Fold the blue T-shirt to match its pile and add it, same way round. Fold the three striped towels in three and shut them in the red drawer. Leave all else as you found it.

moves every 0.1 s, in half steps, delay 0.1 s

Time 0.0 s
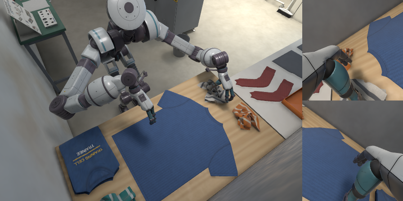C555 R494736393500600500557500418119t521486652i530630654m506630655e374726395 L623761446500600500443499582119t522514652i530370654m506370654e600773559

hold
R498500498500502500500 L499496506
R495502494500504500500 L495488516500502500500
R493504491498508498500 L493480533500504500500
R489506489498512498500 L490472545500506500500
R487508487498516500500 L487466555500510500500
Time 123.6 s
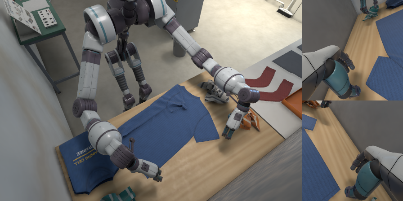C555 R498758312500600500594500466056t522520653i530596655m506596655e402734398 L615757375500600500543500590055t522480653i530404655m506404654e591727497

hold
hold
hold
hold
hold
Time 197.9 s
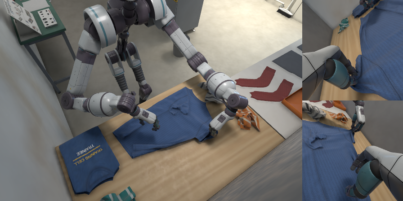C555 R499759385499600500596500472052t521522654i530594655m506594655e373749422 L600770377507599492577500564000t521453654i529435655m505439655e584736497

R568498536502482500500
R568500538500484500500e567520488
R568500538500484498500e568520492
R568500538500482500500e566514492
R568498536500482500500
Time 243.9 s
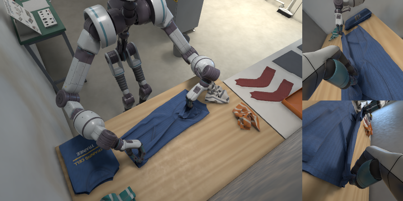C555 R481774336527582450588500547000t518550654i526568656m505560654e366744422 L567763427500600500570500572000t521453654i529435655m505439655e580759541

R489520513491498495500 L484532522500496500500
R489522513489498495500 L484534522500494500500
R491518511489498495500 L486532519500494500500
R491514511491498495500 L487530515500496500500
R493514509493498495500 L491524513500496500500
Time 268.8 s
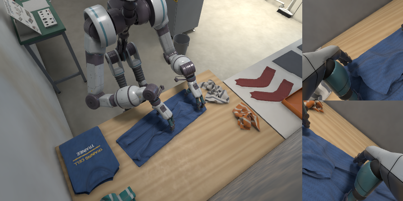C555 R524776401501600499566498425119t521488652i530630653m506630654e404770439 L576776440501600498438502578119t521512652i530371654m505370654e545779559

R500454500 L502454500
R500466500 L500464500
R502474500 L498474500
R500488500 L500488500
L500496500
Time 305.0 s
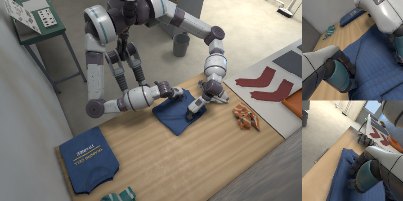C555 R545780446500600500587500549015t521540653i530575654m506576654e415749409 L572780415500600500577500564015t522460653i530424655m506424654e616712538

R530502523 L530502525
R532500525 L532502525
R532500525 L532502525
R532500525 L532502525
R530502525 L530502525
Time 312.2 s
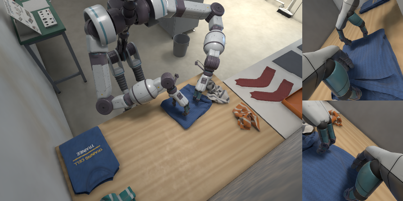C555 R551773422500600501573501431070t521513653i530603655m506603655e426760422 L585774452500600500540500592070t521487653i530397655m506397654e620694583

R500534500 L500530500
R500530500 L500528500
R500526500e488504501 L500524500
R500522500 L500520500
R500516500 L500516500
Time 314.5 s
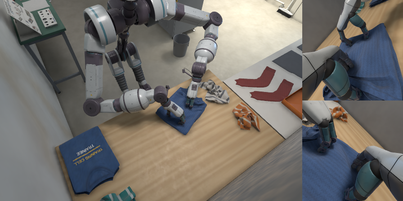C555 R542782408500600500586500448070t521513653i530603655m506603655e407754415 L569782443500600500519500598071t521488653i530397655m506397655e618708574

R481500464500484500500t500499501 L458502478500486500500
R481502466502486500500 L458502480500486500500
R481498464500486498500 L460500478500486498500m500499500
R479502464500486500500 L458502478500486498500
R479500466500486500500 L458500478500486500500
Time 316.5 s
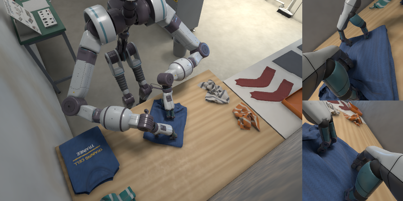C555 R522782375500600500600500499070t521513653i530603655m506604655e387732401 L527782420500600500466500594071t521488653i530397655m506396654e595743531

R493502491 L487500491500496500500
L494500497500498500500i500500499
Li499500499
hold
hold
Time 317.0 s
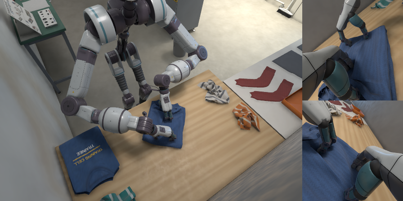C555 R521782373500600500600500502070t522513654i530603655m506604655e386731400 L524782418500600500463500593071t521488653i530397654m506397654e591746528

Li500500501
Rm499499500
Lm500499500
R500498500 L500498500
R500488500 L500490500
R500476500 L500478500
R500462500m501500500 L500462500
R500450500e499476484 L500450500e510482479
R500438500 L500438500e512476473
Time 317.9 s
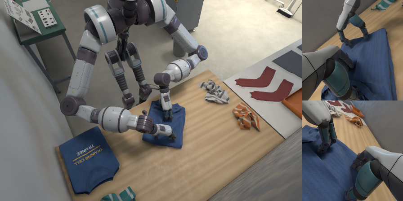C555 R521778373500600500600500502070t522513654i530603655m505603655e386730399 L524777418500600500463500593071t521488653i530397655m506396654e592745527

R500434500 L500434498e510476473
R500436500 L500436500
R500444500 L500444500
R500456500 L500458500
R500468500 L500468500
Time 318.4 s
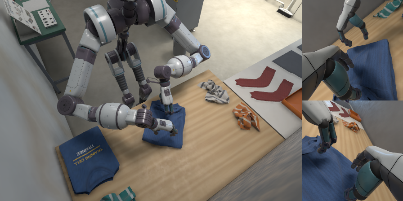C555 R520761373500600499600500502070t522513654i530603655m506603655e386723396 L524761418500600500463500593071t521488653i530397655m506396654e594739521

R500484500 L500484500
hold
hold
hold
R496500496500504500500t500501500i500498500m500498500 L508498497500502500500t500498500i500501500m500501500
R489500493500510500500t500499500i499500500m499500500 L516498495500504500500t500499500i501500500m500500501
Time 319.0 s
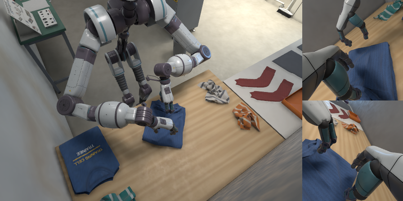C555 R520757373500600500600500502070t522513654i530603655m506603655e386722395 L524757418500600500463500593071t521488653i530397655m506396654e594738519

R481500490500516500500t500506500i500496500m500497500 L525498492500506500500t500493500i500504500m500502500
R475500490502522500500t500500499i500499500m500498500 L531498491500508500500t500499500i500501500m500501500
R471500489500526500500t500503500i500497500 L535496489500510500500
R471500487500528500500t500508499i500493499m500496499 L537496487500512500500t501490499i500507499m500505499e526476518
R471500487500530500500t500501500i500499500m500499500 L537498483500512500500t500499500i500501500m500501500e526474518
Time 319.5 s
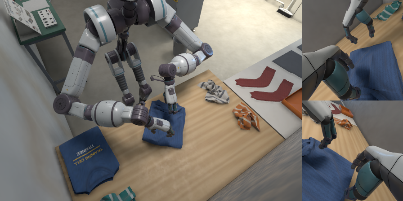C555 R515757370500600500599500486065t522515653i530600655m506600655e380721396 L531757415500600500470500595066t521485653i530399655m506398654e598735522

R471502489500530500500t500499500 L535498483500512500500t500498500i500502500m500501500
R473500490500528500500 L533498483500512500500t499504500i500498500m500500501
R473500492500528500500 L531500483500512502500m500501500
R475500492498530500500 L528500481498512502500t500502500
R479502494498530500500 L526500481498510500500
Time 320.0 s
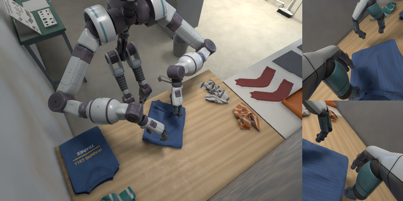C555 R508757367500600501592500460062t521517653i530599655m506599655e373720399 L539756411500600501481499598061t521482653i530401654m506400655e603730525

R482504498500530502500 L522498480500510500500
R484500497500530502500 L522498478500512500500
R486500499500530502500 L518500478500512500500
R488502503500528502500 L516500478500512500500
R490502505500528502500 L512500477500512500500
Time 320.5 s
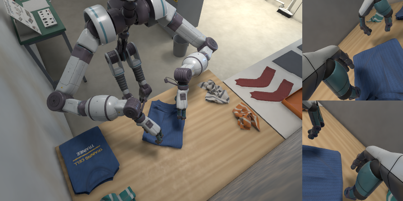C555 R503757366500600501577500436062t522517653i530599655m506599655e370722402 L546756405500600501491499600062t521483653i530401654m506401654e605726526

R490502505502528502500 L510500477502512502500
R490506505502530502500 L508504475502512502500
R490506505502530502500 L506502475502512500500
R491508507500530502500e512512501 L504504476502512500500
R491506507500528502500 L502504474502510500500e500488478
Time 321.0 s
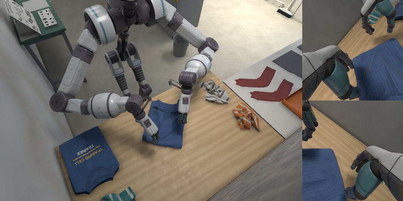C555 R500758367500600502559502420062t522517653i530599655m506599655e372726403 L548757400500600502502498600062t521483653i530401654m506401654e606724522

R491508507502528502500 L502506474502510500500
R493508507502530504500 L499504472502512500500
R493508507502530504500 L499506470502512500500
R495508507502528502500 L501506468502512500500
R494510505502528502500 L501506466502512500500
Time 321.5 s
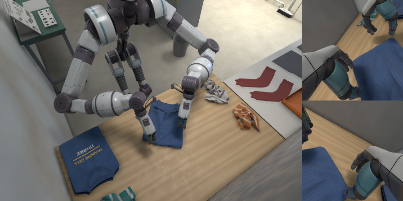C555 R498760369499600504533504406062t522517653i530599655m506599655e377730404 L548758392501600505513495599062t521483653i530401654m506401654e605722515

R497510506504530502500 L501506466502512500500
R497510506504530502500 L500510462504512500500
R496510504504528502500 L498512458504512500500
R496512504504528502500 L496514456504512498500
R496512504506530501500 L494516454504512498500
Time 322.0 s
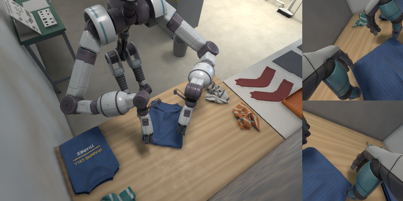C555 R497763371501600508507508401062t522517653i530599655m506599655e383736405 L548760382502600508525492597062t521483653i530401654m506401654e601720506

R499514506506530501500e528516503 L493518450504512498500
R498514504504528502500e526514502 L493518448504512498500
R500512504504526502500 L493518450504512498500
R498512504504524502500 L492520457502510500500
R500508504502518502500 L495512464502508500500
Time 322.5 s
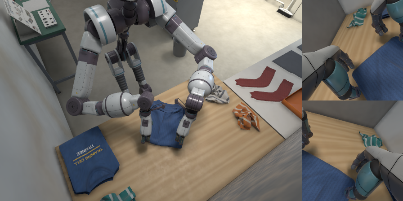C555 R496766372503599512480513403062t522517653i530599655m506599655e390741407 L546765370504599512535487593062t521483653i530401654m506401654e594719492

R500508504502512502500 L498508474500506498500
hold
R500500500500502500500 L500502496
L498500500500500500500
R500500500
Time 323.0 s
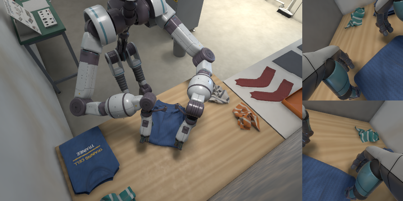C555 R496767373504599513470514405062t522517653i530599655m506599655e393743408 L546767364506599513539486591062t521483653i530401654m506401654e590718487

L500500500
R502500500 L504500502
R506500501 L506500503 B500500498
R508500503500498500500 L509500505500498500500 B500500496
R510500503 L511500505 B500500495
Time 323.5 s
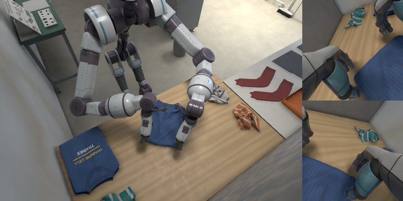C555 R496767373504599513470514406062t522517653i530599655m506599655e393743408 L546767364506599513540486591062t521483653i530401654m506401654e590718487

R512500503500498500500 L515500507500498500500e511494509 B500500494
R516500505500496500500 L519500510500496500500 B500500493
R521500506500496500500 L521500512500496500500 B500500491
R525500506500496500500 L523500514500496500500 B500500490
R527500506500496500500 L527500514500496500500 B500500489
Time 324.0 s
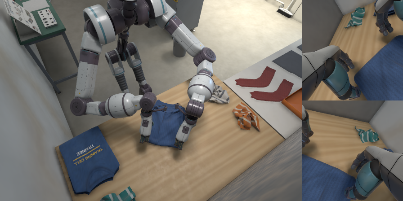C555 R496767373504599513471514405062t522517653i530599655m506599655e394744409 L546767364506599513539486591062t521483653i530401654m506401654e592718487

R529500507500496500500 L532500515500494500500 B500500488
R531500509500494500500 L532500517500494500500 B500500486
R533500509500494500500 L534500519500494500500 B500500485
R535500509500494500500e526498494 L538500521500494500500 B500500484
R539500510500494500500e529498491 L540500522500494502500 B500500483
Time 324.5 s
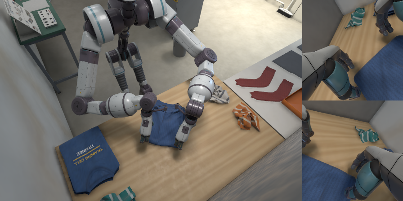C555 R496767373504599513470514406062t522517653i530599655m506599655e394745411 L546767364506599513539486591062t521483653i530401654m506401654e594718486

R543500510500492498500 L544500524500492500500 B500500482
R543502512500492500500 L545502526502492500500 B500500482
R543500512500492500500 L549500526500492500500 B500500481
R547498514500492500500 L549498526500492500500e529492535 B500500479
R549500514500492500500 L551500527500492500500 B500500478
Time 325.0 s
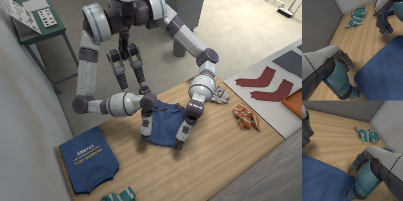C555 R496768373504599513471514405062t522517653i530599655m506599655e395745413 L546767364506599513539486591062t521483653i530401654m506401654e597718485

R551500513500490500500 L553498527500492500500 B500500478
R551500513500490500500 L555502531500492500500 B500500477
R553498513500492498500e537498493 L557500531500490500500 B500500476
R554500515500492498500 L557502533502490500500 B500500476
R554502517500490500500 L557500533502490500500 B500500476
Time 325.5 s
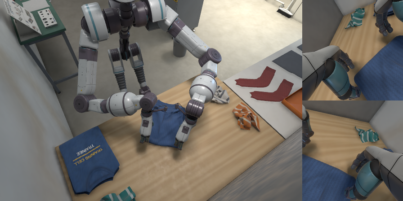C555 R496767373504599514470514406062t522517653i530599655m506599655e396746416 L546767364506599512539487591062t521483653i530401654m506401654e600717484

R556500515500490500500 L559500533500490500500 B500500476
R558500515500490500500 L559500533500490500500 B500500475
R560500517500490500500 L559502533500490500500e532488545 B500500474
R558500517500490500500 L559500533500490500500 B500500474
R558500515500490498500e539494492 L561498533500490500500 B500500475
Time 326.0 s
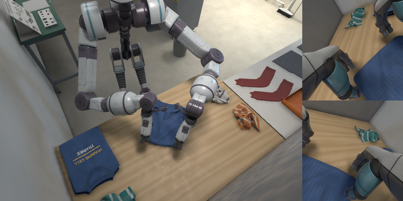C555 R496767373504599514470514406062t522517653i530599655m506599655e397746420 L546768364506599513539486591062t521483653i530401654m506401654e604715483

R558500515498490498500 L561502535502490502500 B500500475
R558500517498490500500 L561500535502490502500 B500500474
R558502517500488500500 L559500535500490500500 B500500474
R558498515500490500500 L559500533500490500500 B500500475
R556498515500490500500 L559500531500490500500 B500500476
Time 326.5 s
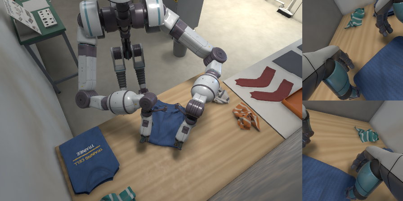C555 R496768373504599513471514405062t522517653i530599655m506599655e397745424 L546767364505599513539486591062t521483653i530401654m506401654e607712481

R556500515500490498500e537496493 L557500531500490500500 B500500476
R556500515500490498500e535494493 L557500531500490500500 B500500476
R552502515500490500500e536496495 L555502531502490500500 B500500476
R552500515500492500500e538496495 L555500529500492500500 B500500477
R549500514500492500500 L555500529500492500500 B500500477
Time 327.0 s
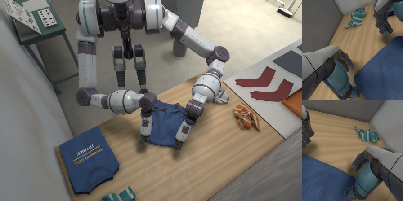C555 R496767373504599513471514405062t522517653i530599655m506599655e398744427 L545767364505599513539486591062t521483653i530401654m506401654e610709480

R549498514500492500500 L553500529500492500500 B500500478
R547500512500492500500 L549500528500492500500 B500500479
R545500512500492498500 L547500526500492500500 B500500480
R543500512500492498500 L546500524502492500500e523474534 B500500481
R541500512500492500500 L542500524502492500500 B500500482
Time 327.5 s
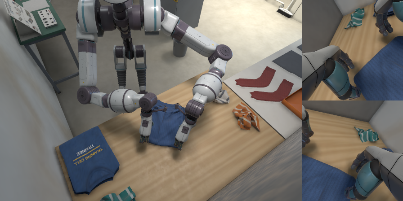C555 R496767373504599514470514406062t522517653i530599655m506599655e399744431 L545767364506599512540487591062t521483653i530401654m506401654e612704478

R539500510500492500500 L540498522500492500500 B500500483
R537502511500494500500 L538502521500494500500 B500500484
R533500509500494500500 L538500519500494500500 B500500485
R531500507500494500500 L534500517500494500500 B500500486
R529500507e516494495 L530500515 B500500487
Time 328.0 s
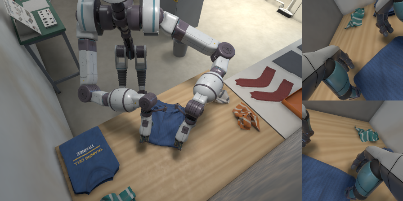C555 R496767373504599514470514406062t522517653i530599655m506599655e400743434 L545767364506599513539486591062t521483653i530401654m506401654e614699477

R527500506500496500500 L525500514500496500500 B500500488
R523500506500496500500 L525500514500496500500 B500500490
R520498504500496498500 L521500512500496502500 B500500491
R518500504 L517500510500496502500 B500500492
R514500503500498500500 L515500509 B500500494
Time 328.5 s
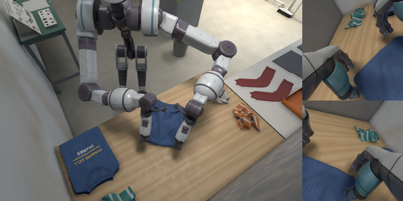C555 R496767373504599514470514406062t522517653i530599655m506599655e400742435 L545767364505599513540486591062t521483653i530401654m506401654e615695476

R510500503 L513500505 B500500495
R506500503498498500500 L508500503500498500500 B500500496
R504500502 L506500503
hold
hold
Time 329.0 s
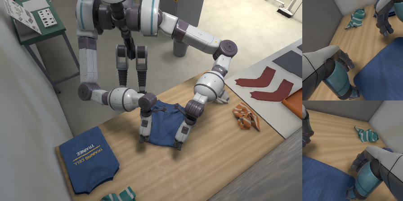C555 R495768373504599513470514406062t522517653i530599655m506599655e400742436 L545767364505599512539487591062t521483653i530401654m506401654e615693475

hold
R500504498 L500504500
R500510498 L498510498
R498516498 L496516498
R498522496 L494522499
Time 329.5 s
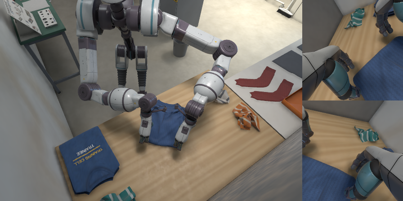C555 R496769373504599513470514406062t522517653i530599655m506599655e400742436 L545769364505599513539486591062t521483653i530401654m506401654e615693475

R500524496 L494526499
R500528496 L496528498
R498528498 L498526498
R498528498 L498528500
R500528500 L498528500
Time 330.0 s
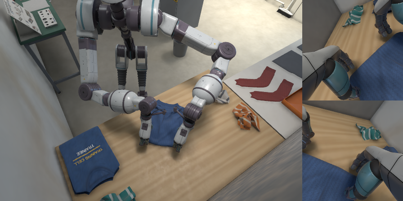C555 R495775372504599513470514406062t522517653i530599655m506599655e399745438 L544775363505599513539486591062t521483653i530401654m506401654e614697474

R500528500 L498528500
R500526500 L500526500
R500522498e494502503 L500524500
R500518500 L500518500
R500512500 L500514500
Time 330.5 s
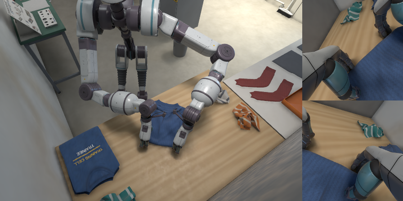C555 R495782371504599513470514406062t522517653i530599655m506599655e399747440 L544782363505599513539486591062t521483653i530401654m506401654e613699474

L500508500
R500502500
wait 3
Rt500502500i500498500m500498500 Lt500498500i500502500m500501500
Rt500505500i500495500m500495500 Lt500495500i500505500m500505500
Rm500495500
Rt500505500i500495500m500495500 Lt500495500i500505500m500505500
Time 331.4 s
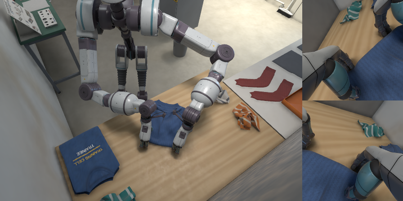C555 R495783372504599513470514406059t522518653i530597655m506597655e399747440 L544784363505599513539486591059t521482653i530403654m506402654e612700474

Rt500504500i500495500m500495500 Lt500496500i500504500m500505500
Rt500504500i500494500m500495500 Lt500496500i500504500m500505500
Rt500504500i500494500m500495500 Lt500496500i500504500m500505500
Rt500505500i500494500m500495500 Lt500496500i500504500m500505500
Rt500505500i500494500m500495500 Lt500496500i500504500m500505500
